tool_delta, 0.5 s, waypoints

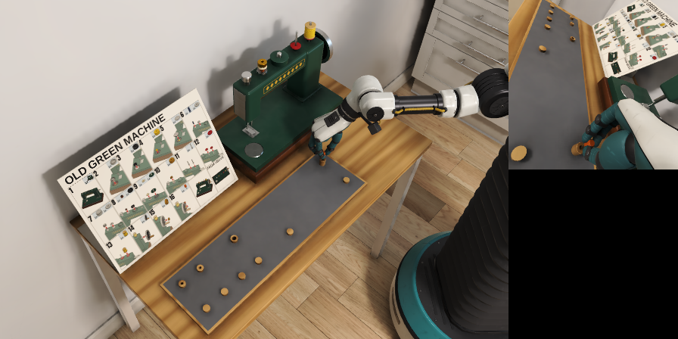R 204 1158 946, 0 100 0, -96 0 -27, 2, tips 15 38 125, 24 54 126, 6 56 125, -10 40 63, -21 40 56. Base. Camera 1222, 0 80 61, 100 0 0

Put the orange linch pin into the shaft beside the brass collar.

R468483431500500517498t501510497i498494498m500495498r500500496l500500497 B500500500
